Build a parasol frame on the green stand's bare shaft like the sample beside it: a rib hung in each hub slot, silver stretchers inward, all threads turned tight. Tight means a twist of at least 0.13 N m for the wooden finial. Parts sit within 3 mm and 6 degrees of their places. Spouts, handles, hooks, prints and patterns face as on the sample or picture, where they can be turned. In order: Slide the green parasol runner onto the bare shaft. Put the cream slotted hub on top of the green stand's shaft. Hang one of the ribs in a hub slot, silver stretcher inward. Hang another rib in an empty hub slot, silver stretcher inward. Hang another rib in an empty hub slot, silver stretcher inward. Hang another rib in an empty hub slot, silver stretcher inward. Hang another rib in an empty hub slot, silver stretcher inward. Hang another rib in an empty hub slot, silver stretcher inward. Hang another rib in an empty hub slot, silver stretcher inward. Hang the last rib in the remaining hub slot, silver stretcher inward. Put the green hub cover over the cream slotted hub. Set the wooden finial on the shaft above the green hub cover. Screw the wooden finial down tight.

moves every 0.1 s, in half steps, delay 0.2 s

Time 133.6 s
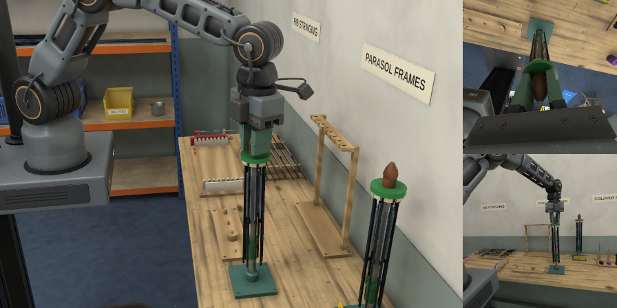C524 R513586448501600500554500416023e438515483

R500502500499584498500
R500502500500538500500
R500502500500510500500
hold
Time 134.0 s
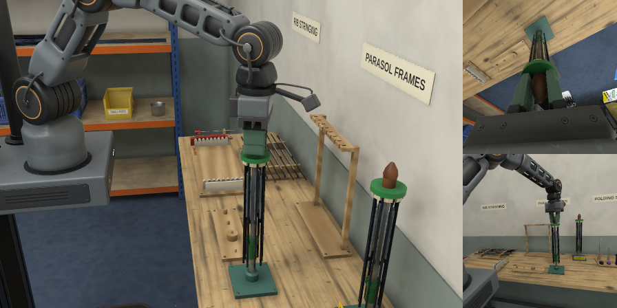C524 R513586449501600500478501402023e438515483

hold
R500502500500498500510
R500502500500498500507
hold
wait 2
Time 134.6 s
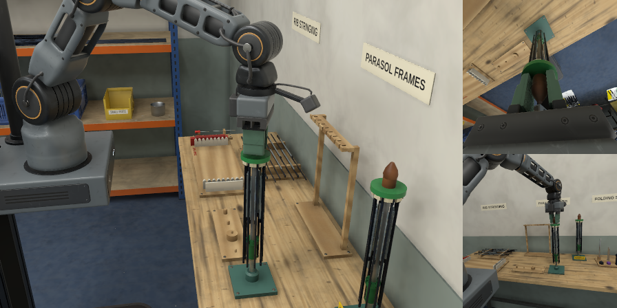C524 R513586449501600500477501403023e438515483

hold
R500498500500476500500
R500498500500432500500
R500500500500402500500
